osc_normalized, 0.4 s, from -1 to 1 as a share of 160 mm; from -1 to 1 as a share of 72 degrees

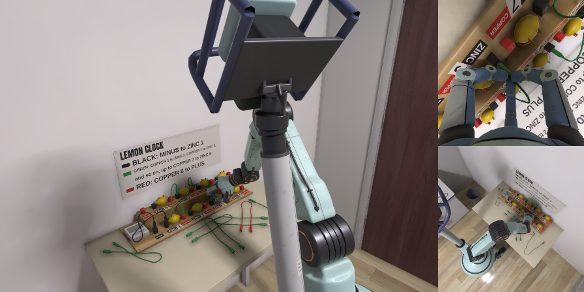R 561 -89 69, 72 32 -62, 56 25 79, 6, tips 0 -15 131, 8 4 133, -8 4 133. Base. Camera -300 563 697, 72 -60 -34, -65 -76 -4

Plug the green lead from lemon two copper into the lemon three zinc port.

[-0.004, 0.001, -0.075, 0.000, 0.000, 0.000, 1.00, 0.000, 0.000, 0.000, 0.000, 0.000, 0.000, 0.000, 0.000, 0.000, 0.000, 0.000, 0.000]
